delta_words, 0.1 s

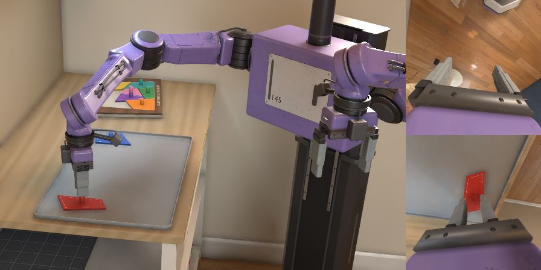R -260 831 1440, 0 100 0, 28 0 -96, 32. L 304 593 1156, 0 100 0, 96 0 29, 94. Camera 1685, 2 42 91, 100 -5 0

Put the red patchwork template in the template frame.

R down 20 tipaway 0 L right 0
